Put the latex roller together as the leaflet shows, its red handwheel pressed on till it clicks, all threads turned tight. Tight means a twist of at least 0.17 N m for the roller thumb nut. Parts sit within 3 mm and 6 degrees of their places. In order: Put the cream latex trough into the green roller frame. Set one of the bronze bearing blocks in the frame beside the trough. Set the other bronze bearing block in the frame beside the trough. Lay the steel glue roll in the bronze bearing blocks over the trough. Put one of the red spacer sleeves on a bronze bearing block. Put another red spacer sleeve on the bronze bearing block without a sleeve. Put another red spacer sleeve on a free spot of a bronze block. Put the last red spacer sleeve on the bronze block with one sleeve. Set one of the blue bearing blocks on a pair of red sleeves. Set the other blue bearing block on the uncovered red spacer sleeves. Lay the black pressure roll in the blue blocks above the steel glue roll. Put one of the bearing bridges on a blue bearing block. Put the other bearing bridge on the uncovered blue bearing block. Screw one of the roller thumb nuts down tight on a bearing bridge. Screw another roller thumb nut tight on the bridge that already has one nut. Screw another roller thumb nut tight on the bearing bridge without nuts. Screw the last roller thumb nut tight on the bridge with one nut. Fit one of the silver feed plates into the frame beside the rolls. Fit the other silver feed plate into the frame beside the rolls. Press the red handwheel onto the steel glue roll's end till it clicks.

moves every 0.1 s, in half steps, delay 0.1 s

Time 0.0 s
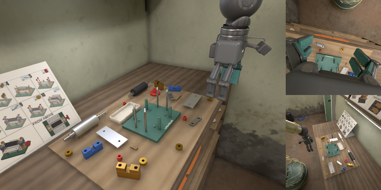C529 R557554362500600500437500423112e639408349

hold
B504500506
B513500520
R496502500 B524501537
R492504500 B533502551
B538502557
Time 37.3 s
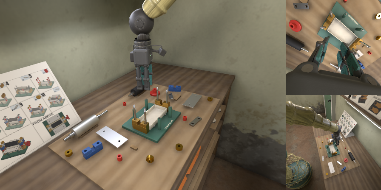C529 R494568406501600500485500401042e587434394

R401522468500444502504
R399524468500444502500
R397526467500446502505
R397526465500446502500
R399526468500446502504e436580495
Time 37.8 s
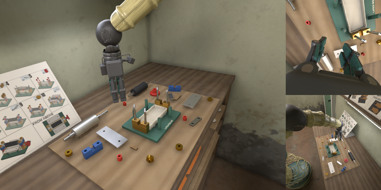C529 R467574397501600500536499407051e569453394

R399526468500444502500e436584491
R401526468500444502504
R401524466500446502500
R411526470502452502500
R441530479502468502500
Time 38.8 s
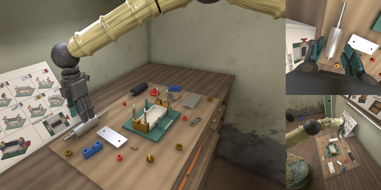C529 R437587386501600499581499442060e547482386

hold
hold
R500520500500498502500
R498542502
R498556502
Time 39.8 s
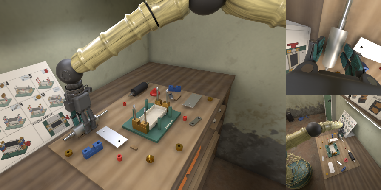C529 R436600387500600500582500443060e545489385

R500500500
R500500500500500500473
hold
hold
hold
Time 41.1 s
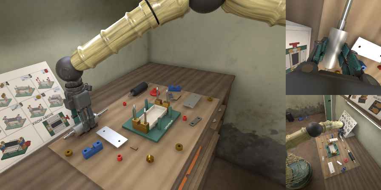C529 R438594387500600500582500443043e548484387

R572410507
R592436512
R600452512
R600452512e576430545
R600448510e578436543
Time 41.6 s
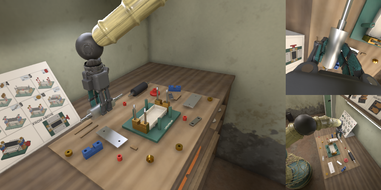C529 R461579390499600500582501443043e566460398

R600448508e579434532
R602448508498500498500e579436528
R602450510
R600452512
R600458512
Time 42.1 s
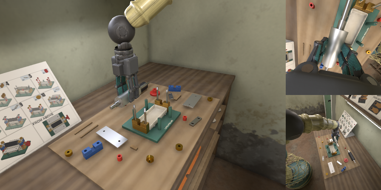C529 R488568394500600500582500443043e589444406

R596484508
R586516508
R554552506e509512516
R520572503e475532513
R504566498e466532504
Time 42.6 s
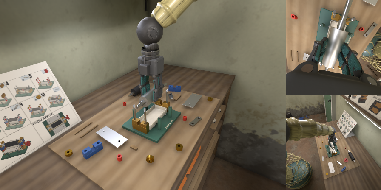C529 R506578396500600499582499443043e597442411

R500540496
R502514496
R502502498
hold
hold
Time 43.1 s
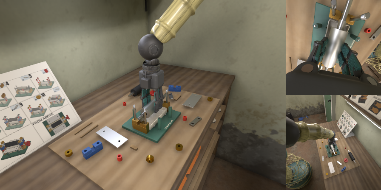C529 R506586396500600500582499443043e593446411

hold
R502488496
hold
hold
hold
hold
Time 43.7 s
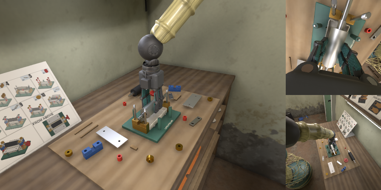C529 R506586396500600500582499443043e593446411

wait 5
R500494498500502500500
R500500498
R500504498
R500504498502500500500
R500506498
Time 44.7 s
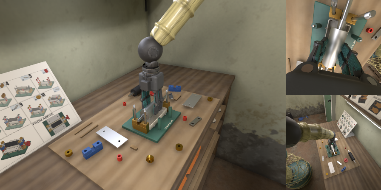C529 R506589396500600500581500442043e591447411

R500508496
R502506498
R502502498
hold
R500490498
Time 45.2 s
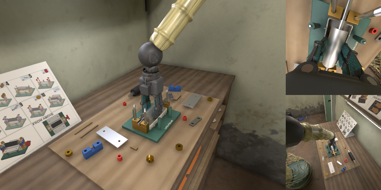C529 R506592396500600500581500442043e589448410

hold
hold
R502498498500500500510
R502498498500500500508
hold
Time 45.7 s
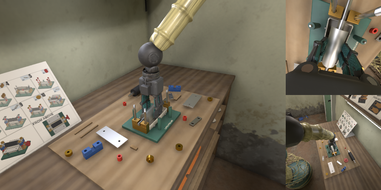C529 R506592396500600500581500442054e589448410

hold
hold
hold
hold
hold
hold
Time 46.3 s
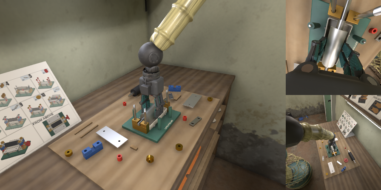C529 R506592396500600500581500442051e589448410

hold
hold
R500500500
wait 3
R500476500
R498450498
R498422496e538468500
R495406488500498500496e540462496
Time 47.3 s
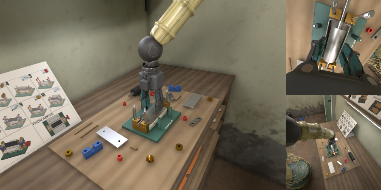C529 R506583396500600500581500442051e594444410

R480412463500494500500e517466481
R461434436500490498493e485476467
R446466416500488498500e458492458
R440490407500486500496e442502455
R440500405500484500500e436508453
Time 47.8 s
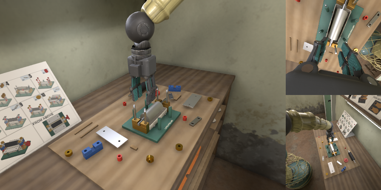C529 R495568378500600500586500450040e589439401

R440502403500484500496e436510451
R440502403500484502500e438514451
R442508405500484502500
R450532416498486502500
R459562432498490502500
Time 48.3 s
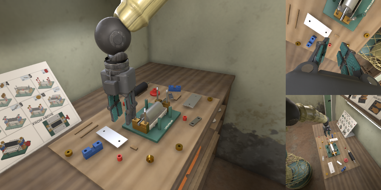C529 R480571353500600500593500463036e572443387

R474586459500494500500
R489594485500498502497
R498580498e468544503
R502556502e480534507
R502532502e490518502
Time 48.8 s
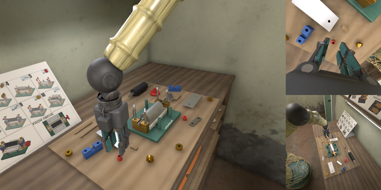C529 R476592347500600500594500466033e560455383

R502516500500500500500e494508500
Re498502500
R500502502
hold
hold
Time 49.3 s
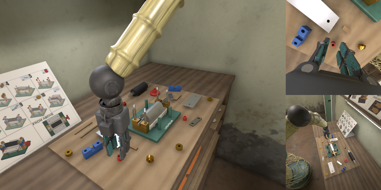C529 R476594347500600500594500466033e559456383

R500514500
R500530502
R498538502
R498532500
R500520498
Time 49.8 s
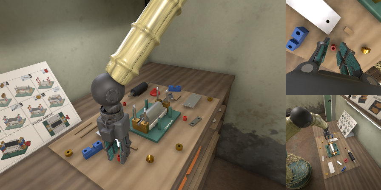C529 R476601348500600500594500466033e557459383

R502512498
hold
R500502500
R500500500500500500467
hold
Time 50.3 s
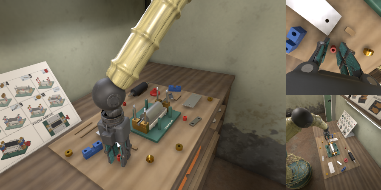C529 R476603348500600500594500466032e555461382

hold
hold
hold
hold
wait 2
R500478500
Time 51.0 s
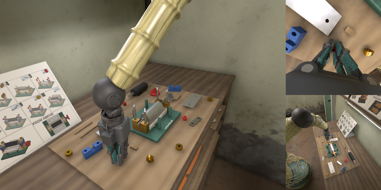C529 R476603348500600500594500466011e555461382

R504452504
R517430519500504500500
R532420537500510500500e557448533
R546420554498516498500
R553424562498518498500
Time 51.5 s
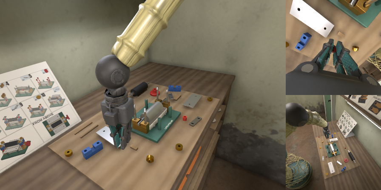C529 R482585355499600500591500459011e568449388

R555426564500518498500
R555428563500518498500
R553430560500516498500
R549438558500516498500
R534474542500512498500
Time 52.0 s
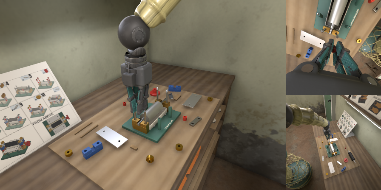C529 R496566372499600499584500445011e589435397

R519510523502506498500e511504513
R506524510502502498500e496510506
R500516502
hold
hold
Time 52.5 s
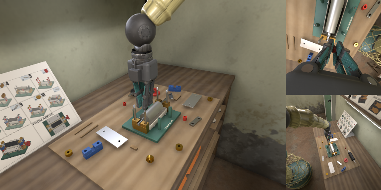C529 R499569376500600500582500443011e590436399

R500500500
hold
hold
hold
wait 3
R498508498
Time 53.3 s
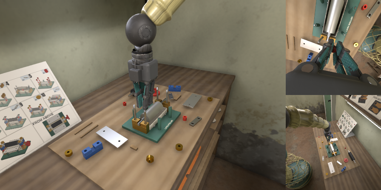C529 R499569376500600500582500443011e590436399

R498516498
R498520500
R500518500
R500528500
R500538498
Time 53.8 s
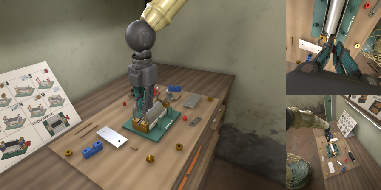C529 R499574375500600500582500443011e587438398

R500528498
R500508500
hold
hold
R498520498
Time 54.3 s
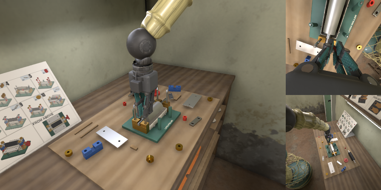C529 R499578375500600500582500443011e585439398

R500540498
R500546500
R500538500
R500524500
R500514500
